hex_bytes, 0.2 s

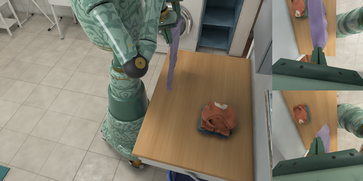R 107 595 845, 29 96 -5, -92 29 26, 3. L 170 592 1054, 22 95 -21, -76 31 58, 2. Base. Camera 1790, -5 73 68, 100 6 0

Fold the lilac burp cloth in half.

800800800800800800F30800800800800800800F9C8009D3804
